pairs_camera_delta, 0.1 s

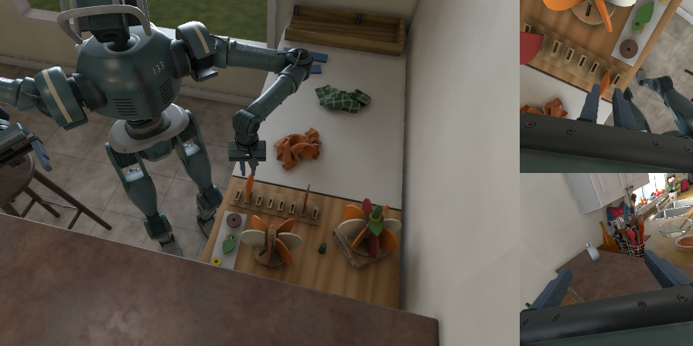R -484 17 728, 58 71 -40, -81 55 -20, 110. L -37 -5 1169, 1 64 77, -100 1 0, 20. Base. Camera 1967, 0 -58 -81

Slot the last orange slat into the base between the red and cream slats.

R: position x=+0 y=+0 z=+0 | L: position x=+0 y=-17 z=+19 rotation rx=+2.0 ry=+5.5 rz=+7.7 | base forward=+0 left=+0 turn_left=+0.0
